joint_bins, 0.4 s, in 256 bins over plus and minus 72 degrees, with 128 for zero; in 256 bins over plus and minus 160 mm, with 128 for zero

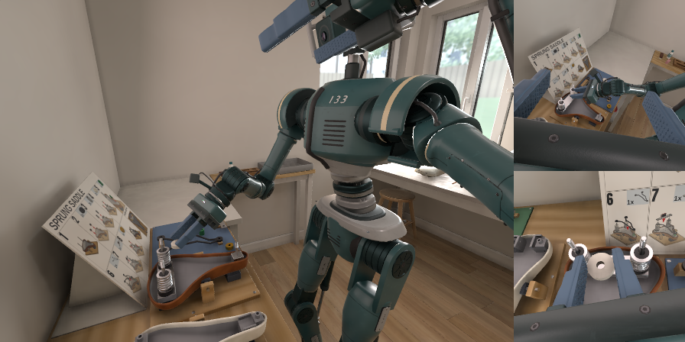R joints 24 11 -46 109 -7 -72 -142, 523 -15 156, 80 19 -57, 23 -97 0, 31. L joints 47 59 14 118 -58 87 -10, 348 245 549, 37 -87 -32, -92 -38 -3, 110. Torso joints 483. Base. Camera 538 553 480, -36 -89 -28, -92 38 -2

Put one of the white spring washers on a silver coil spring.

134 119 124 121 126 126 128 47 128 128 128 128 128 128 128 255 128 128 128 128
